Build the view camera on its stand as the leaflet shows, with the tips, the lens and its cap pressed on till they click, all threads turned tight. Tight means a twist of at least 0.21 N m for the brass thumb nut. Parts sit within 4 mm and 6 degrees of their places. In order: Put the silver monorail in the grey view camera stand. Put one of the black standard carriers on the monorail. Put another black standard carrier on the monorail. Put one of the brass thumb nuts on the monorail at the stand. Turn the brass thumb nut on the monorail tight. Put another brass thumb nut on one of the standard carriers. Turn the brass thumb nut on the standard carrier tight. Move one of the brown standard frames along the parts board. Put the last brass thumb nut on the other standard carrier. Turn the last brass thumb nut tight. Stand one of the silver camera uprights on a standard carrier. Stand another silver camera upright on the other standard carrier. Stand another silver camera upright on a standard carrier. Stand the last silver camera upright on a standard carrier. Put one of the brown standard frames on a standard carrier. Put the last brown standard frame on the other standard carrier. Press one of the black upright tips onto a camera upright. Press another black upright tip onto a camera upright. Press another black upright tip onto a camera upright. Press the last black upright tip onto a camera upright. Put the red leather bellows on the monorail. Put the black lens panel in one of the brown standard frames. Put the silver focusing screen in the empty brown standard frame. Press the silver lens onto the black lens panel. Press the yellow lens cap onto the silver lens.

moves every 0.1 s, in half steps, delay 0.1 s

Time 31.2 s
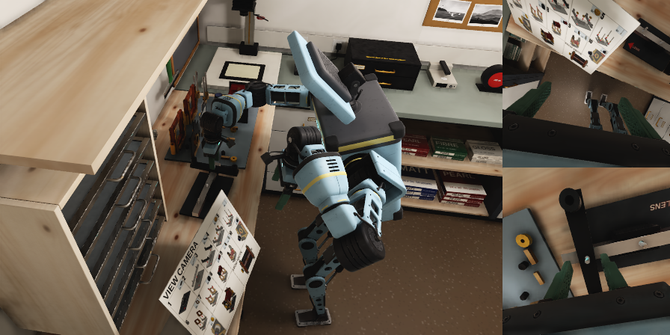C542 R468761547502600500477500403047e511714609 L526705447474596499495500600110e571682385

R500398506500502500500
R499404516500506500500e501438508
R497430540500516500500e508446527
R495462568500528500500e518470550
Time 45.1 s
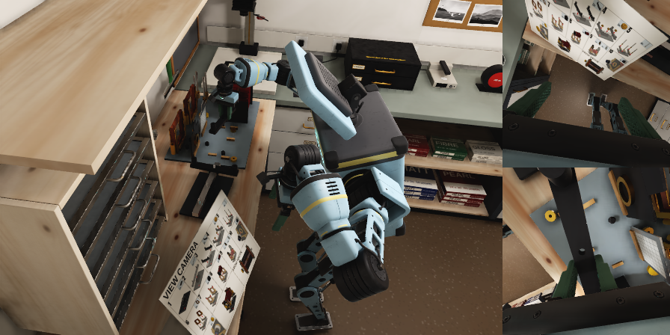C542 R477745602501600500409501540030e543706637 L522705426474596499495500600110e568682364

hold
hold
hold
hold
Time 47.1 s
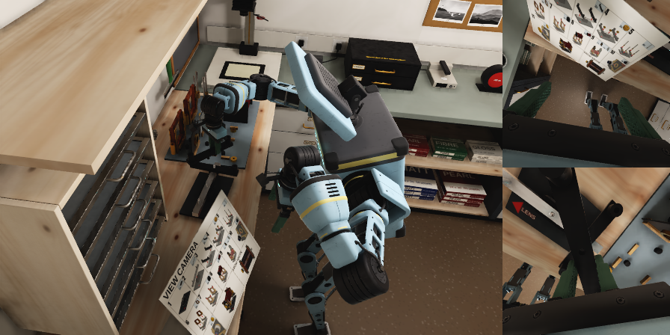C542 R469747541501600501443500582030e511707600 L522705427474596498495500600110e568682364

R488510401498536502500e468502419
R489510409498536502500e476502424
R489508417500536502500
R492514425500536500500
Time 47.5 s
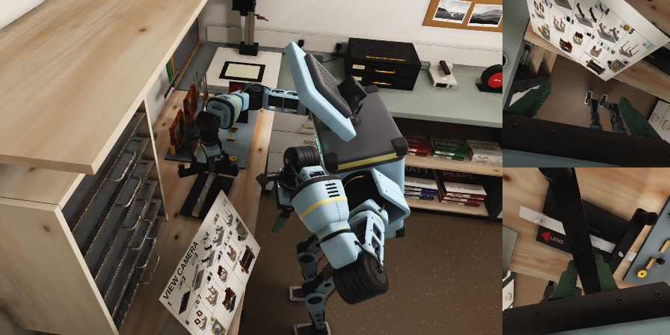C542 R466749520500600500468500595030e505707583 L522705427474596498495500600110e568682364

R491516431500536500500
R491516439500536502500
R494518447498536502500
R496520454498536502500
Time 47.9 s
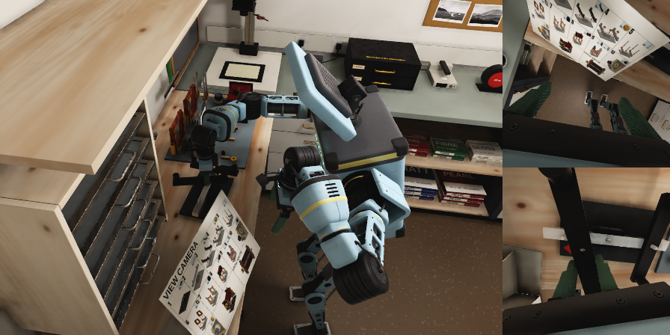C542 R464753505501600500495500600030e504710569 L522705427474596498495500600110e568682364

R495522459500534502500
R497528468500530500500
R496532476500524500500
R497522488500514502500
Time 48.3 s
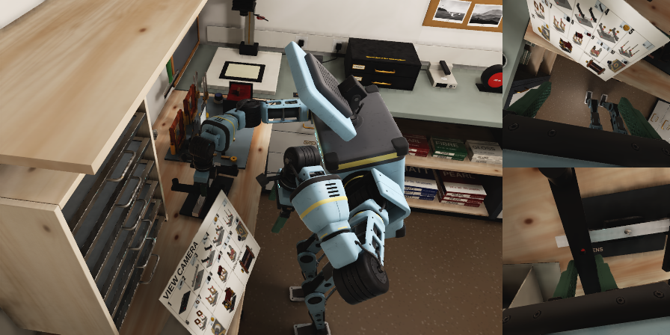C542 R463759497501600500520500598030e504713561 L522705427474596498495500600110e568682364

R500508496
Re500492502
hold
hold
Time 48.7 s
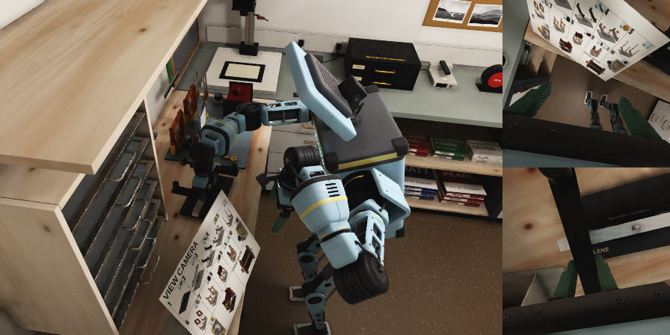C542 R463762496500600500524500597030e504713561 L522705427474596498495500600110e568682364

R500514500
R498526500
R500528500
R500522500500500500500
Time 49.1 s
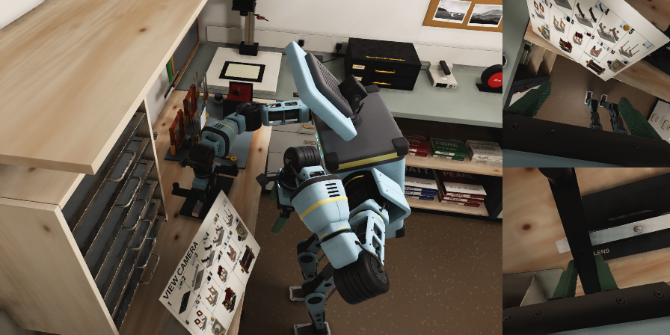C542 R463765496500600500524500597030e504715561 L522705427474596498495500600110e568682364

hold
R500502500
R500498500
hold
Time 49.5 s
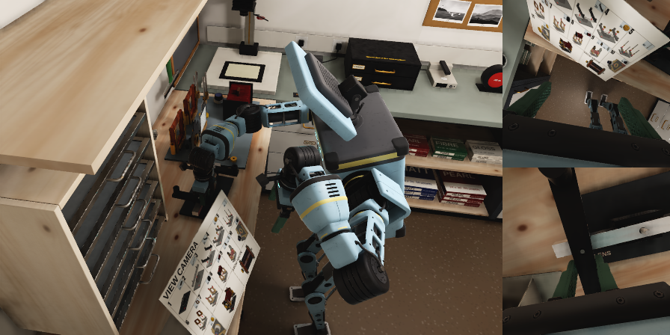C542 R463768496500600500524500597030e504716561 L522705427474596498495500600110e568682364

hold
R500508502
R500518504
R500520504
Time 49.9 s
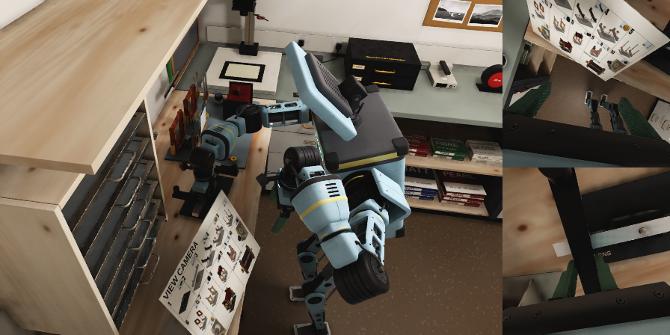C542 R463769496500600500524500597030e505717561 L522705427474596499495500600110e568682364

R500518502
R500514500
R500512500
hold
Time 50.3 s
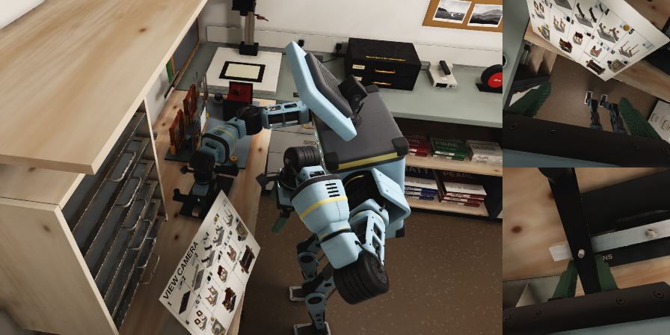C542 R463773497500600500524500597030e505719561 L522705427474596498495500600110e568682364

hold
hold
R500504500500500498517
hold
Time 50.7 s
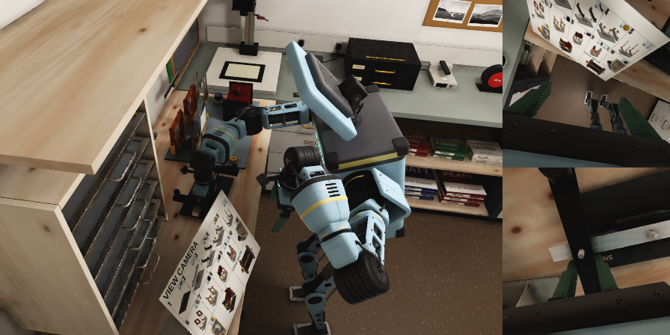C542 R463773497500600500524500597034e505719561 L522705427474596498495500600110e568682364

hold
hold
R500496500
R500480500
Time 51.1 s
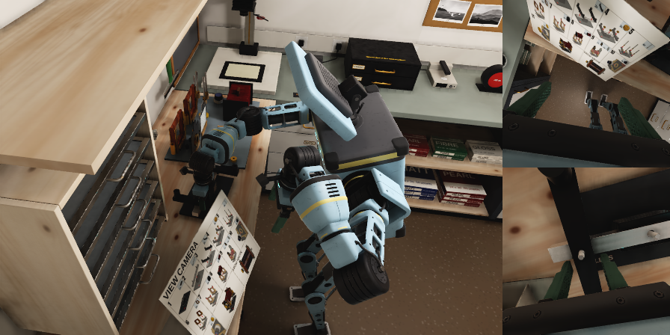C542 R463773497501600500524500597047e505719561 L522705427474596498495500600110e568682364

R500462502
R501446508500504500500
R504442520500508500500e494468524
R510458553500520500500e495478560
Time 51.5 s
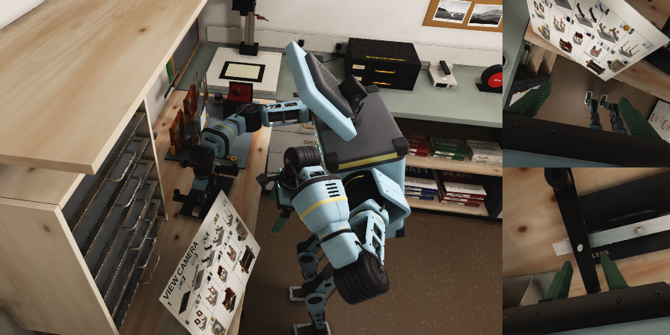C542 R463763499500600500526500596047e504714564 L522705427474596499495500600110e568682364

R513478587500532500500e503494591
R514490603500536500500
R516492604500536500500
R518500602500536498500
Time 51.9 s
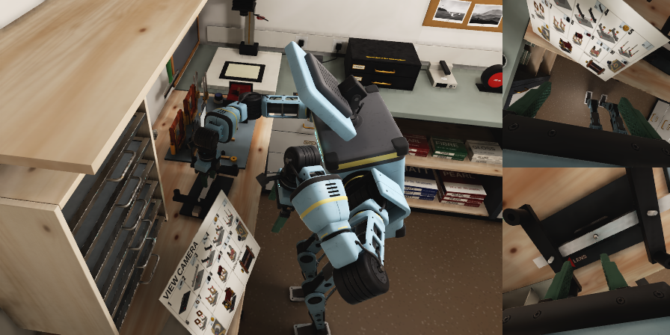C542 R466759519500600500550500586047e506714585 L522705427474596499495500600110e568682364

R518498604500536498500
R518498606500534500500e535498593
R517498608500532500500
R517500610500532498500
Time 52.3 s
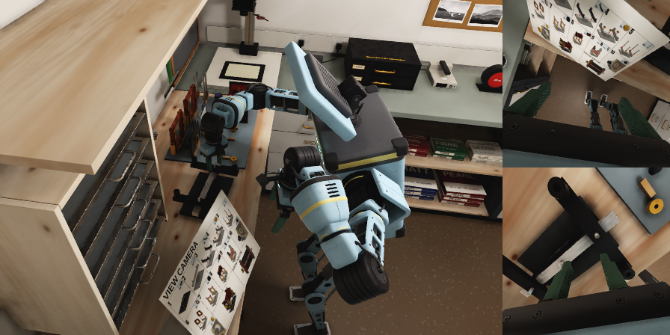C542 R470759543500600500571500570047e514714605 L522705427474596499495500600110e568682364

R515500608500530498500
R516502606500528500500
R517502608500530500500
R517502608500530500500e561490565
